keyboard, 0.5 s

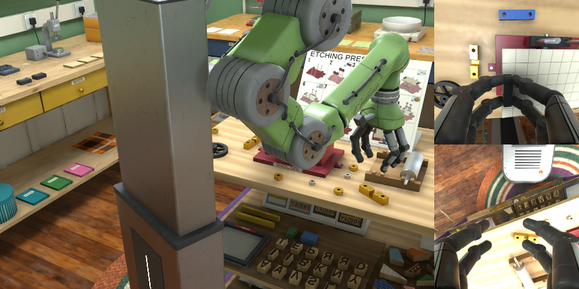R 354 531 992, 0 100 0, -61 0 79, 48, tips 18 -32 146, 18 32 147, -18 32 146, -18 -32 147. L 150 573 1420, 9 99 -6, 85 -10 -52, 7, tips 19 13 146, 18 -10 145, -18 -10 145, -18 13 147. Base. Camera 715, -2 43 90, 100 4 0

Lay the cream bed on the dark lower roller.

L> f24 x7 thumb 0 -1 -1 middle 0 0 1 ring 0 0 -2
